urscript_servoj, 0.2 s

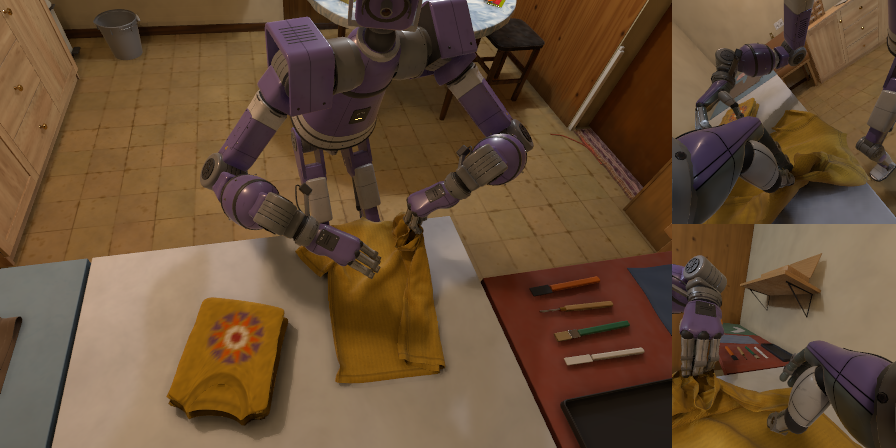R joints 25 42 8 123 82 -60 -6, 450 -180 954, 13 56 -82, 82 41 40, 48, tips 15 15 125, 21 78 125, 4 78 125, -13 79 121. L joints 75 30 -51 114 83 -86 -31, 383 0 927, -3 1 -100, 19 98 0, 0, tips 15 -38 125, 20 -51 126, 4 -50 126, -13 -47 122. Torso joints 420. Base. Camera 856 -467 1695, -55 28 -79, 40 92 5
servoj([0.4410, 0.7244, 0.1392, 2.1391, 1.4261, -1.0452, -0.1134]) # right
rq_move(128) # right
set_thumb([0.015, 0.015, 0.125]) # right
set_index([0.021, 0.078, 0.125]) # right
set_middle([0.004, 0.078, 0.125]) # right
set_ring([-0.013, 0.079, 0.121]) # right
servoj([1.3100, 0.5202, -0.8841, 1.9959, 1.4474, -1.4950, -0.5394]) # left
rq_move(255) # left
set_thumb([0.015, -0.038, 0.125]) # left
set_index([0.020, -0.051, 0.126]) # left
set_middle([0.004, -0.050, 0.126]) # left
set_ring([-0.013, -0.047, 0.122]) # left
set_torso([0.420])
set_base([0.000, 0.000, 0.0000])

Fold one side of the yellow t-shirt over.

servoj([0.3807, 0.6880, 0.1506, 2.2028, 1.3598, -1.0126, -0.0010]) # right
set_thumb([0.019, -0.071, 0.109]) # left
set_index([0.019, -0.030, 0.116]) # left
set_middle([0.005, -0.040, 0.120]) # left
